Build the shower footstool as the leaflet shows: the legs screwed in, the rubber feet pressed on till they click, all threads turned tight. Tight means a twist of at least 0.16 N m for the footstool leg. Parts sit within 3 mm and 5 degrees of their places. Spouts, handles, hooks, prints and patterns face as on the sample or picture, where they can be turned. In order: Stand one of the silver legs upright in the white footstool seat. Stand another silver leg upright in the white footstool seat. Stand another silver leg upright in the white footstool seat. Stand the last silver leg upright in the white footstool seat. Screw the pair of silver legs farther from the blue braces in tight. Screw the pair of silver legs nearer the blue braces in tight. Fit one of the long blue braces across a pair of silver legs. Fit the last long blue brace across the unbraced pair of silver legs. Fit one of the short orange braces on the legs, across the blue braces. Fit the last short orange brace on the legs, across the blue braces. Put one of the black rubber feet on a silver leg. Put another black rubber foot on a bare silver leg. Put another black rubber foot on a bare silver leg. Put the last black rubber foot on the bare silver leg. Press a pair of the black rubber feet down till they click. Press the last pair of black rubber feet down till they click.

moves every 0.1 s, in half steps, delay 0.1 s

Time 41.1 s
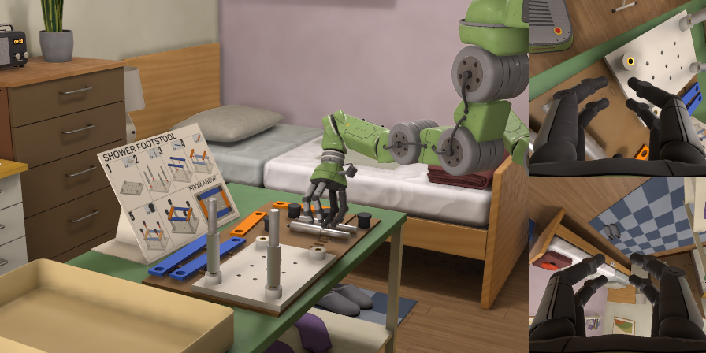C517 R648650808481577561411513457033t518475647i518525646m482525646r482475646e681624699 L541663697483586451421459454026t518521646i518479646m482479646r482521646e589603659

R501498498 L525504552531478500500
L525504554531476500500
L527506555529476499500
L525506552530476498500
L525506552528476495500
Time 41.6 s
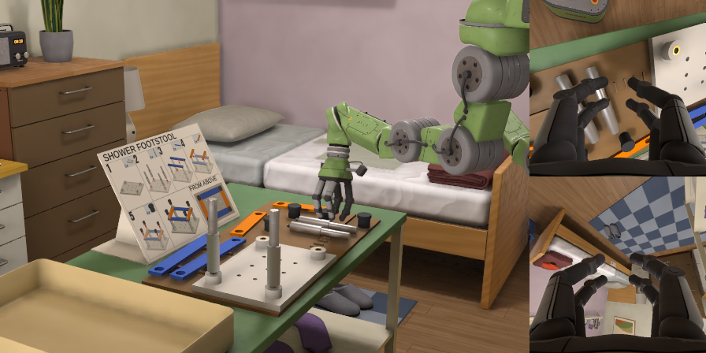C517 R648650809481577561411513457033t518475647i518525646m482525646r482475646e681624699 L548665713491596473435474429026t518521646i518479646m482479646r482521646e589602661

L525504552528476495500
L525504552528476495500
L523504545526478495500
L518504534518484494500
L511502522511490497500
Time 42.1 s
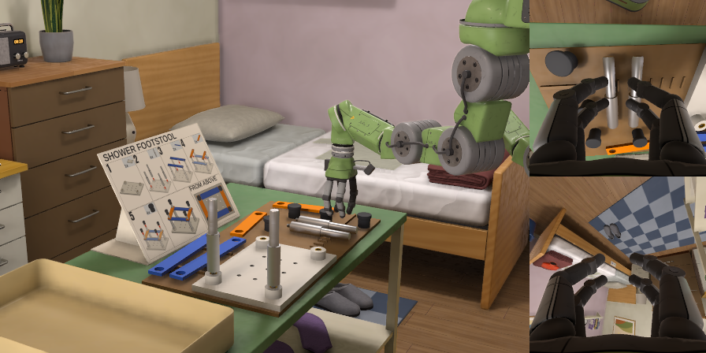C517 R648650809481577561411513457033t518475647i518525646m482525646r482475646e681624699 L555667727499600496451496413026t518521646i518479646m482479646r482521646e590603661

L506500510507494498500
hold
hold
hold
hold
hold
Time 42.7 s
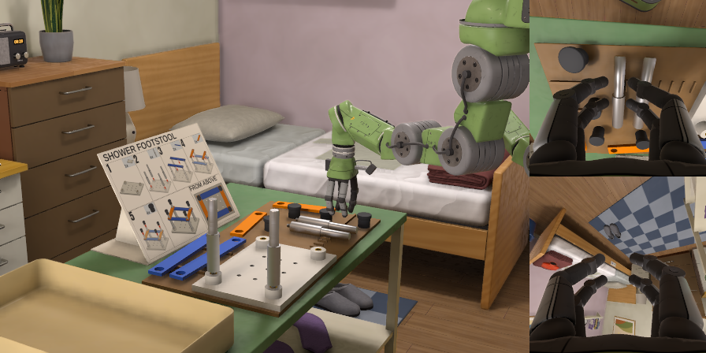C517 R648650808481577561411513457033t518475647i518525646m482525646r482475646e681624699 L556667729500600500454500411026t518521646i518479646m482479646r482521646e590603660

R499498496
R499496496 L499500496
hold
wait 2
L501506498
L499514496
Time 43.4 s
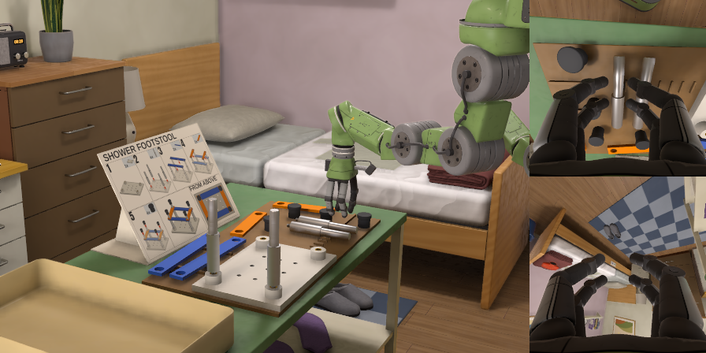C517 R648649808481577561411513457033t518475647i518525646m482525646r482475646e681624699 L556667729500600500454500411026t518521646i518479646m482479646r482521646e590603660

L499526496502500501500
L499534496
L499536496
L499530498
L501522498
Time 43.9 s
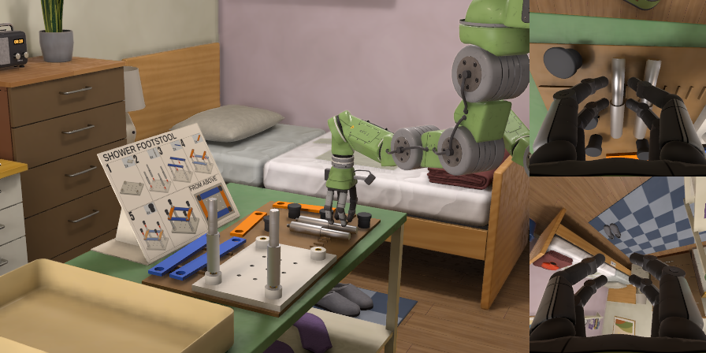C517 R648649808481577561411513457033t518475647i518525646m482525646r482475646e681624699 L555674729500600500454500411026t518521646i518479646m482479646r482521646e590606660

L501514496
hold
hold
L501498498
hold
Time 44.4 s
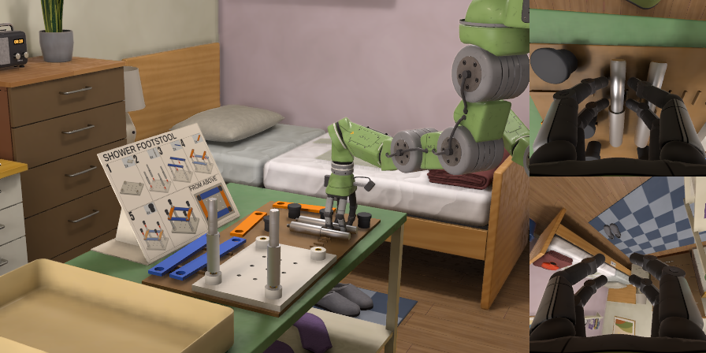C517 R648649808481577561411513457033t518475647i518525646m482525646r482475646e681624699 L555678729500600500454500411026t518521646i518479646m482479646r482521646e590607660

Lt500498500i500502500m500502500r500498500
Lt500496500i500504500m500504500r500496500
Li500504500m500504500
Lt500496500i500504500m500504500r500496500
Lt500496500i500504500m500504500r500496500
Lt500501500i500502500m500499500r500499500
Lt500489496i500518493m500517493r500483493
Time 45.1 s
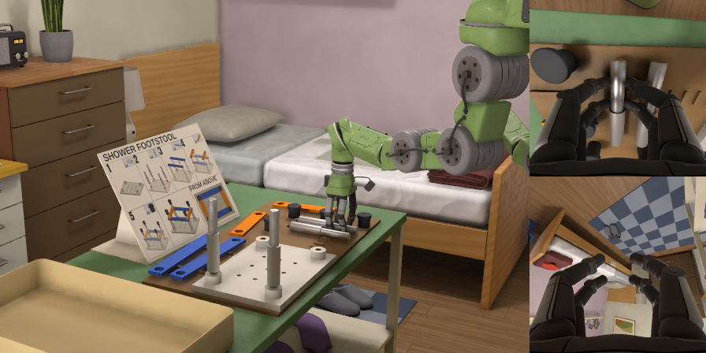C517 R648649808481577561411513457033t518475647i518525646m482525646r482475646e681624699 L555678729500600500454500411018t518517646i518482647m482483647r482517647e590607660

Lt500477488i500534481m500534481r500466481
Lt500468481i500544470m500544470r500456470
L501490498
L501478498i500542471r500458471
L501458498
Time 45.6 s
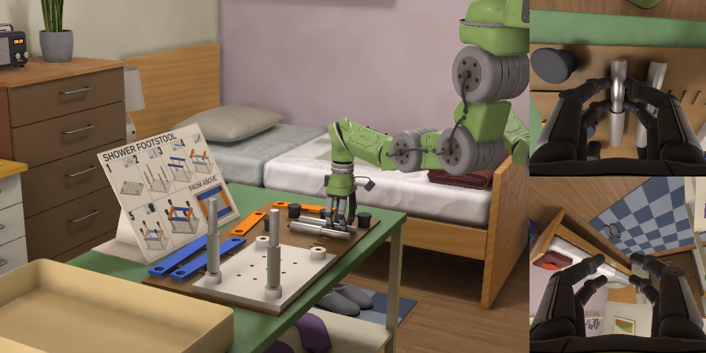C517 R648649808481577561411513457033t518475647i518525646m482525646r482475646e681624699 L555678729500600500454500411013t518514645i518486646m482485645r482514645e590607660

L501442496t500471483
L499424498
L499412498
L501404498
L501402496
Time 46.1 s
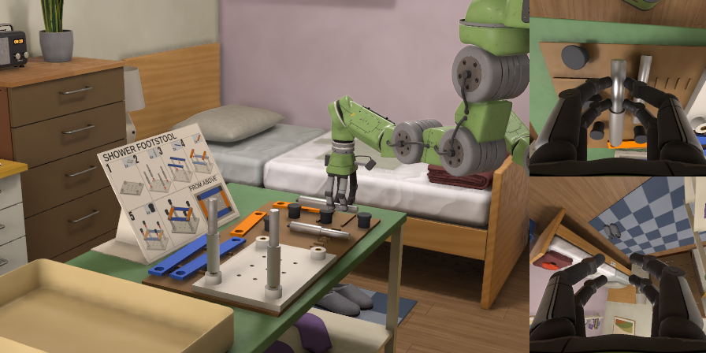C517 R648649808481577561411513457033t518475647i518525646m482525646r482475646e681624699 L555661729500600501454501411013t518514645i518486646m482485645r482514645e590601659

L501402498
L501410498
L501430496
L501454496
L501478498
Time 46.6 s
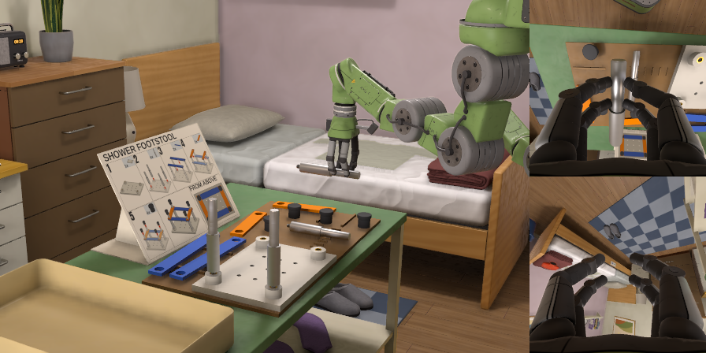C517 R648649808481577561411513457033t518475647i518525646m482525646r482475646e681624699 L555638729500600501454501411013t518514645i518486646m482485645r482514645e590589660

hold
hold
hold
L501496496
R501490496e499502502 L501488496e500486500
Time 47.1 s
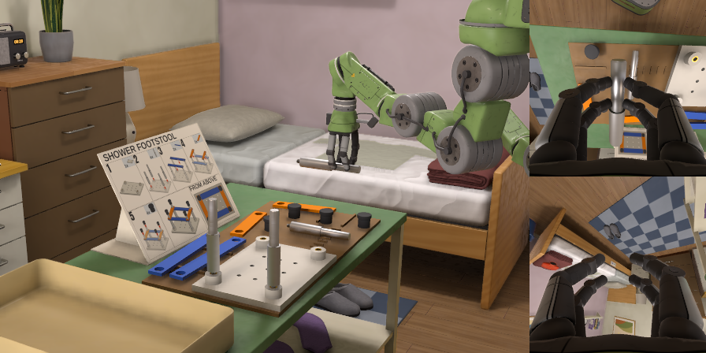C517 R648649808481577561411513457033t518475647i518525646m482525646r482475646e681624699 L555635729500600500454500411013t518514645i518486646m482485645r482514645e590587661

R501474498e499474502 L501474496e500472500
R501456498e499450502 L501458496e499458502
R501444498e499444502 L501446498e499448502
R501440496e499450504 L501442496e499446504
R501440498e498450506 L499442496e499448504
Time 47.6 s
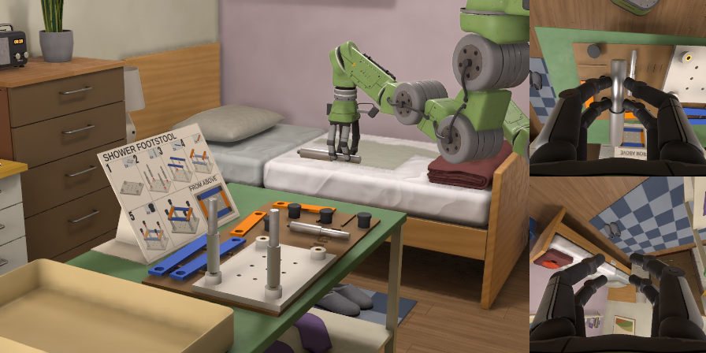C517 R648641808481577561411513457033t518475647i518525646m482525646r482475646e681616699 L555627729500600500454500411013t518514645i518486646m482485645r482514645e590579661

R501448498e499452504 L499450498e499452502
R501462498e500456500 L501462498e499458502
R501476498e500468500 L501476498e499472502
L501492496
R499498496
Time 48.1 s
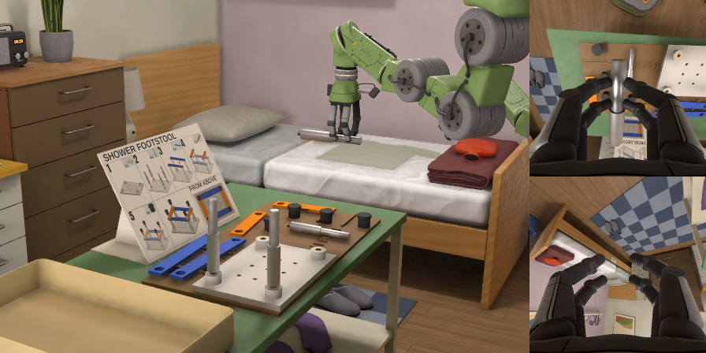C517 R648630808481577561411513457033t518475647i518525646m482525646r482475646e681604699 L555616729500600500454500411013t518514645i518486646m482485645r482514645e590567661

hold
hold
hold
B500502503
B501508513
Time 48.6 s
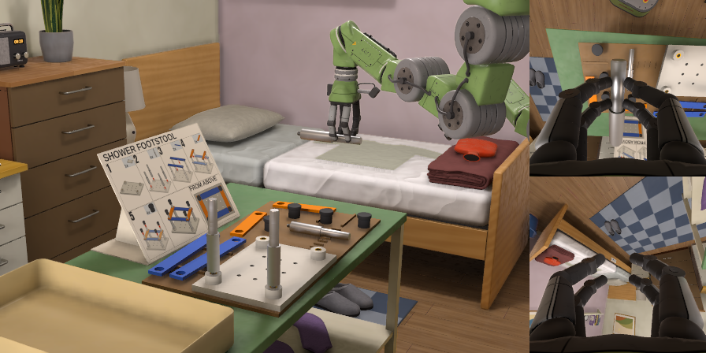C517 R648630808481577561411513457033t518475647i518525646m482525646r482475646e681604699 L555616729500600500454500411013t518514645i518486646m482485645r482514645e590567661

B502516527
B503524541
B504531553
B504537562
B504542570
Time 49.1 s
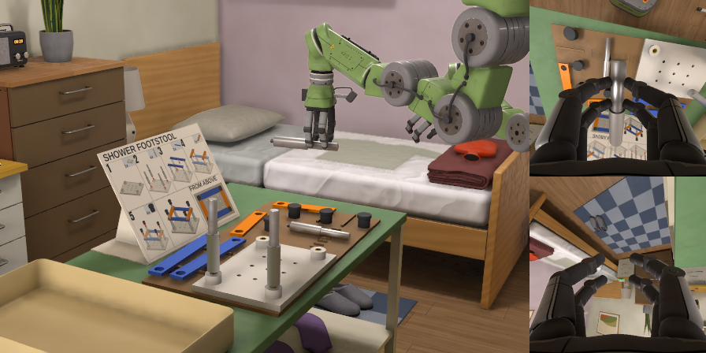C517 R615630798473577558418512445033t518475647i518525646m482525646r482475646e666604694 L534616706500600500467500406013t518514645i518486646m482485645r482514645e579567646

B504544574
B504544575
B503543573
R506498500 B503540568
B503536561
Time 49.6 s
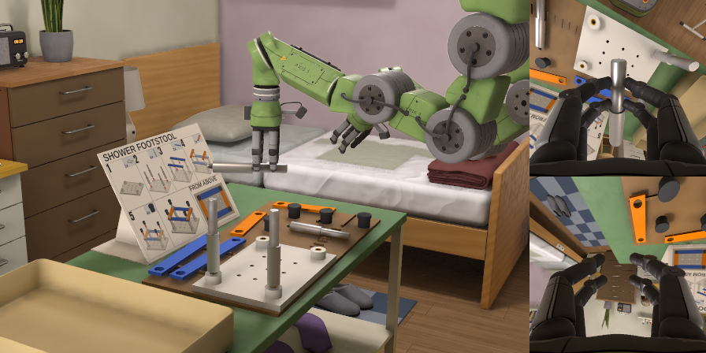C517 R555630763458577549435513425033t518475647i518525646m482525646r482475646e632604678 L501616653500600500493500400013t518514645i518486646m482485645r482514645e562567608

L504496501499500502500 B503530551
B503523539
B502515525
B501507511
hold
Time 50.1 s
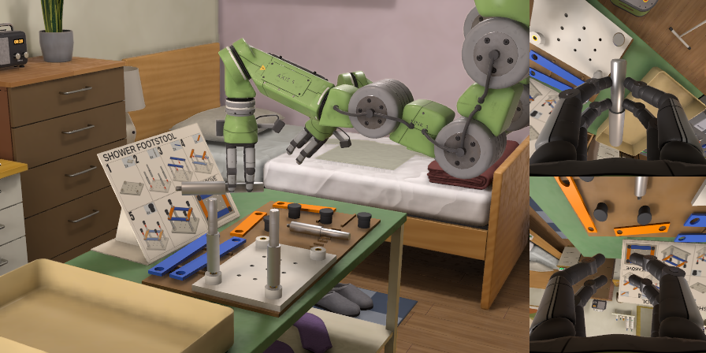C517 R526629736452577542447513416033t518475647i518525646m482525646r482475646e614604662 L490616619500600501509501400013t518514645i518486646m482485645r482514645e556567582

hold
hold
hold
hold
hold
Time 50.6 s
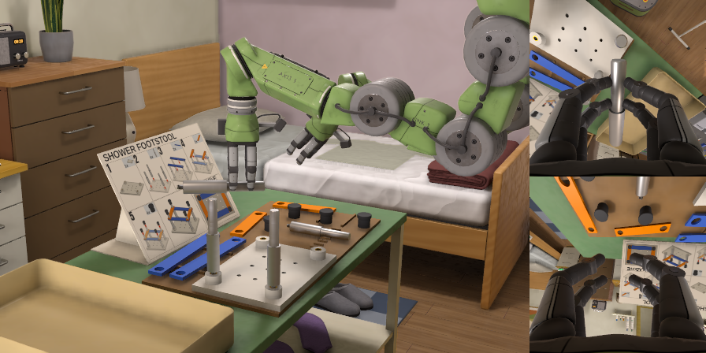C517 R527630738451577542447512416033t518475647i518525646m482525646r482475646e613604662 L491616621499600500508500400013t518514645i518486646m482485645r482514645e556567581

hold
hold
hold
L507498504504496501500
L512500509508492500500
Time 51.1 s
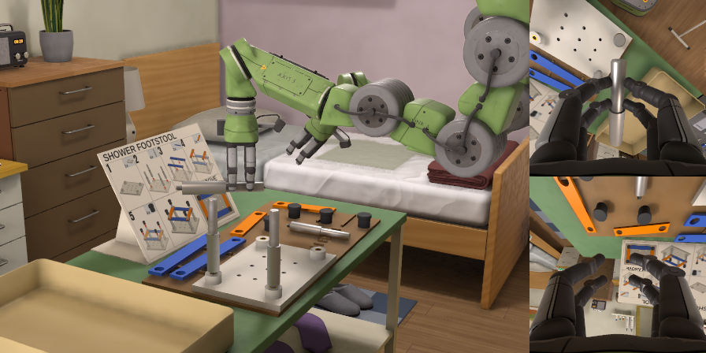C517 R527630737451577542447513416033t518475647i518525646m482525646r482475646e613604662 L490616621500600500508500400013t518514645i518486646m482485645r482514645e556567581

L519500515516484500500
L525500521523480498500
L529500524526476497500
Re498498501 L530500527528474497500e526532482
Re498496501 L532502529528474495500e526540482
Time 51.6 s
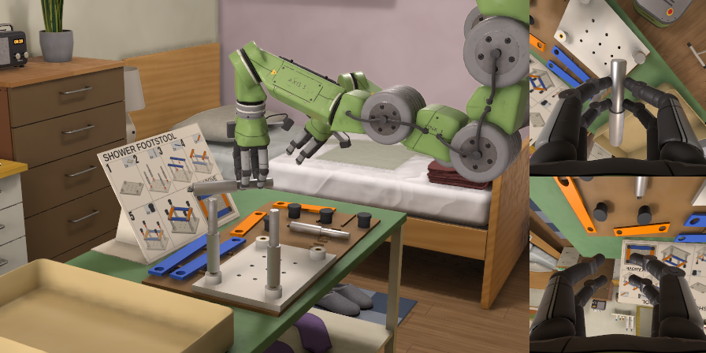C517 R527630737451577542447513416033t518475647i518525646m482525646r482475646e613604662 L496616627499598518526518405013t518514645i518486646m482485645r482514645e561570578

L532504529529476493500
L529502531529476491500
L530504529529476491500
L532506529528476489500
L532506529528476489500
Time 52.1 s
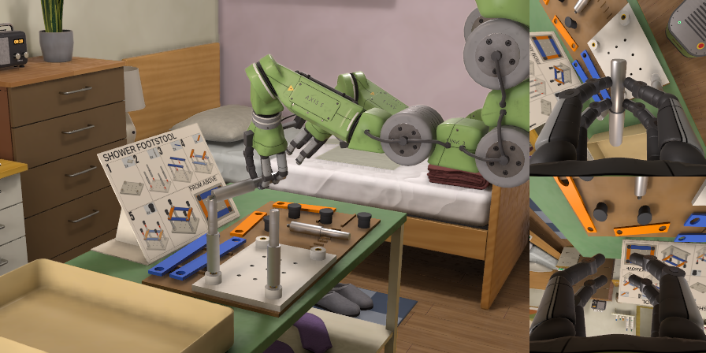C517 R527630737451577542447513416033t518475647i518525646m482525646r482475646e613604662 L504617636499590543548538421013t518514645i518486646m482485645r482514645e569578573

L532506529528478487500
L530508529528480487500
L530510529529480485500
L530512529529480483500
L530512529529480483500
